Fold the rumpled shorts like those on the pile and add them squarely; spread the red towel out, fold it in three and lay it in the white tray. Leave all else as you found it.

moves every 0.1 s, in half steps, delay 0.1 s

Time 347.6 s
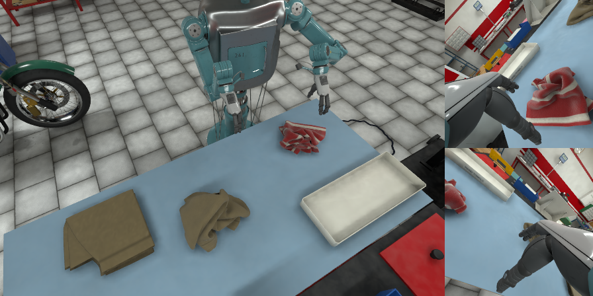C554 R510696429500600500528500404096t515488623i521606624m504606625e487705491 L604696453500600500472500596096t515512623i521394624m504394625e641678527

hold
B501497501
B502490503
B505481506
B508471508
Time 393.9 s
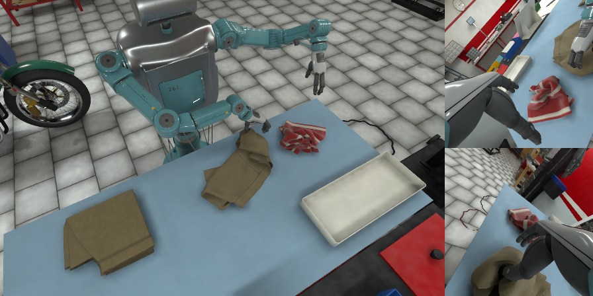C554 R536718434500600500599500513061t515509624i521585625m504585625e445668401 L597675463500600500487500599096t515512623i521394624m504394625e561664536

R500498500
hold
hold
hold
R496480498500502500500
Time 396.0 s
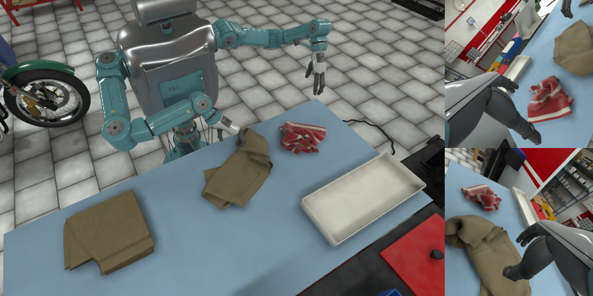C554 R503691395501600500594499466061t515509624i521585625m504585625e413650374 L597675463500600500487500599096t515512623i521394624m504394625e561664536

R451504421500522502500
R453508421500522502500
R457512419500522500500
R459516417500520500500
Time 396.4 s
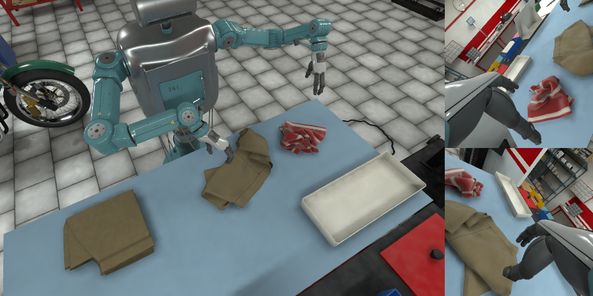C554 R491692376500600501586500449061t515509624i521585625m504585625e397651371 L597675463500600500487500599096t515512623i521394624m504394625e561664536

R459518417498520500500
R465520424498520500500
R470520432500518500500
R475518444500514502500e484498501
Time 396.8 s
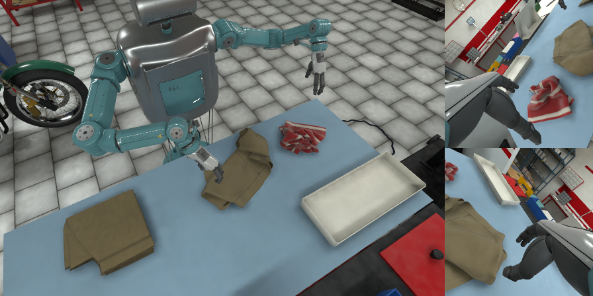C554 R483696359501600500578499437061t515509624i521585625m504585625e390652372 L597675463500600500487500599096t515512623i521394624m504394625e561664536

R483512457500512500500
R490506475
hold
hold
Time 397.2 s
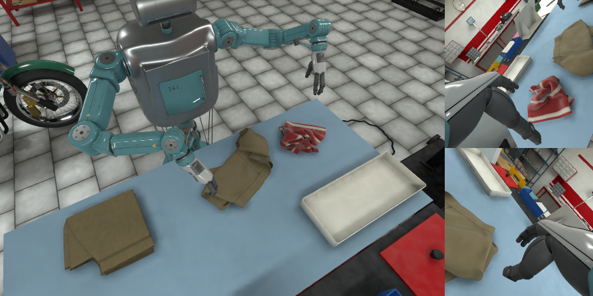C554 R480698352501600501573500432061t515509624i521585625m504585625e388652372 L597675463500600500487500599096t515512623i521394624m504394625e561664536

R502500502
hold
hold
R522502499500498502500t500501500m500499500
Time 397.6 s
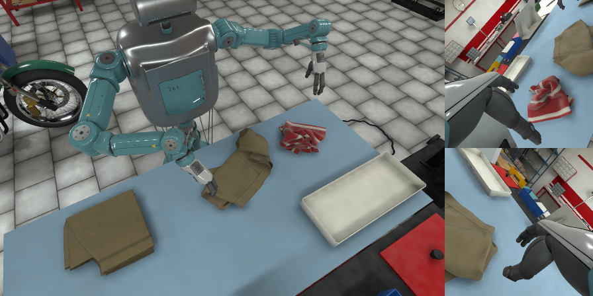C554 R480698352501600500574500432061t515509624i521585625m504585625e388652372 L597675463500600500487500599096t515512623i521394624m504394625e561664536

R546506497502496504500t500507500i500495500m500498500
R566514494504496506500t500503500i500497500
R579522493504494506500t500505500i500497500
R585532493504492506500t501512499i500492499m500495499
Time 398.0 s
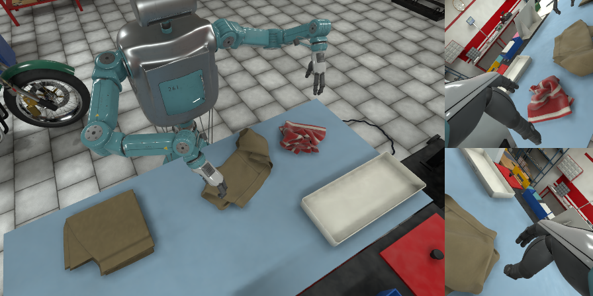C554 R491700351497600502575504434055t515513624i521581625m504583625e398652372 L597675463500600500487500599096t515512623i521394624m504394625e561664536

R586542495506492506500t500502500i500499500m500499500
R580552497505494508500t500498500m500498500
R572556497505494508500
R562562496504496506500
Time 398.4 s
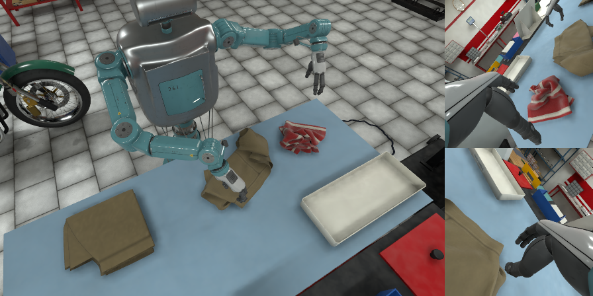C554 R510711350490599507579512439050t515515624i521580625m504581625e425655380 L597675463500600500487500599096t515512623i521394624m504394625e561664536

R550564497504498506500
R536560498504500506500
R522548499502500504500
R510528499
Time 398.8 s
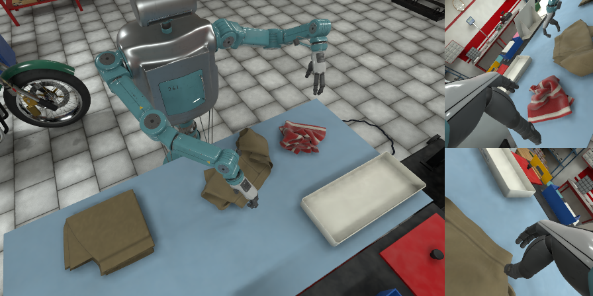C554 R517722350486598510578517440052t515514624i521580625m504580625e439657389 L597675463500600500487500599096t515512623i521394624m504394625e561664536

R502510498500500500500
hold
hold
hold
hold
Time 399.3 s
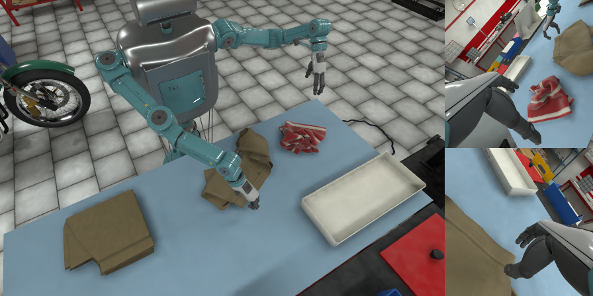C554 R518724350486598510578518441052t515514624i521580625m504580625e444657394 L597675463500600500487500599096t515512623i521394624m504394625e561664536

R500502500
R500504500e500506500 L500502500
Re498510498 L500504500e500512494
R500504500 L500504500e501514492
R500504500 L500504500e500512494
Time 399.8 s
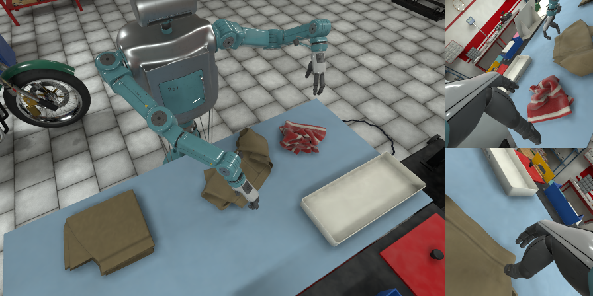C554 R518725350486598510578518441052t515514624i521580625m504580625e444658394 L597676463500600500487500599096t515512623i521394624m504394625e561665536

R500506500 L500506500e500510496
R500506500e500512500 L500506500e500510496
R500506498e500514500 L500508500e500512496
R500508500e498516498 L500508500e500512496
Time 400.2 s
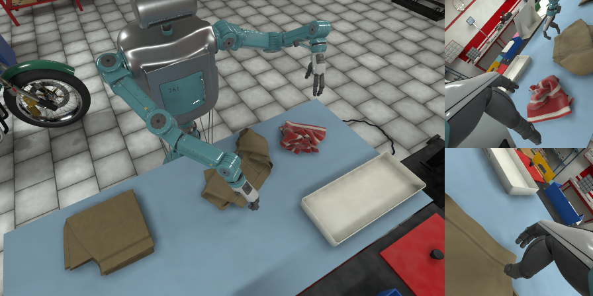C554 R518726350486598510578518440052t515514624i521580625m504580625e444660393 L597677463500600500487500599096t515512623i521394624m504394625e561668535

R500510500e496516496 L500508500e500514496
R500510500e496516496 L500508500e500514494
R500510500e496516496 L500510500e500514496
R500508500e496518496 L500510500e500514496
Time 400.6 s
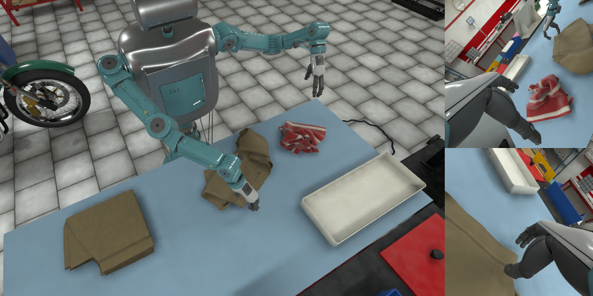C554 R518728350486598510578518440052t515514624i521580625m504580625e443665393 L597679463500600500487500599096t515512623i521394624m504394625e561671534

R500508500e496518496 L500510500e500514496
R500510500e498518496 L500510500e500514496
R500512500e498518498 L500510500e500514496
R500512500e498520498 L500510500e500516494
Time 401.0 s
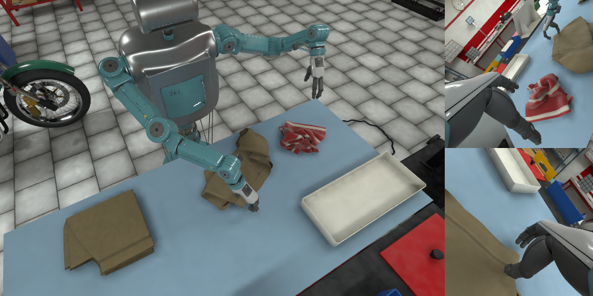C554 R518730350486598510578517440052t515514624i521580625m504580625e442668392 L597681463500600500487500599096t515512623i521394624m504394625e561674533

R500510500e498520496 L500510500e500516494
R500510500e498518496 L500510500e500514496
R500510500e498518498 L502510500e500514496
R500510500e498518498 L500510500e500514496
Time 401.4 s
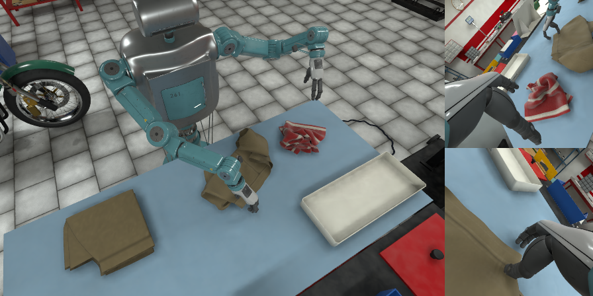C554 R518732350486598510578518440052t515514624i521580625m504580625e442672391 L597683463500600500487500599096t515512623i521394624m504394625e561677532

R500512502e498518498 L500512500e500514496
R500512500e498518498 L500510500e500514496
R500500500e500500500 L500500500e500500500
hold
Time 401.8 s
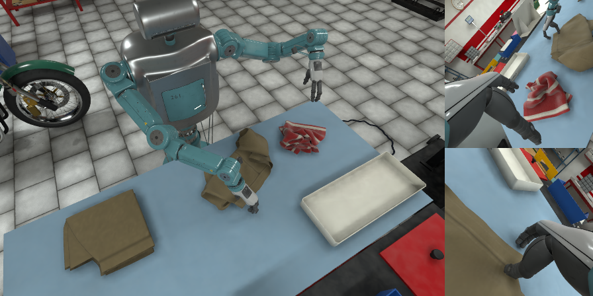C554 R518734350487599510579517440051t515514624i521579625m504580625e441675391 L597685463500600500487500599096t515512623i521394624m504394625e561680531

hold
hold
hold
hold
hold
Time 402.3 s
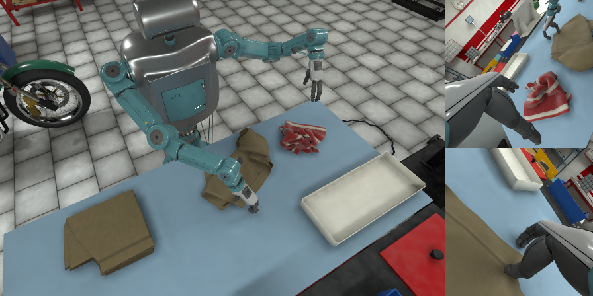C554 R518733350486598510578517440052t515514624i521580625m504580625e441674391 L597685463500600500487500599096t515512623i521394624m504394625e561679531

Rt500505500i500495500m500495500
hold
R498502502
Rt500504500i500495500m500496500e492498494
R498502502t500504500i500495500m500496500
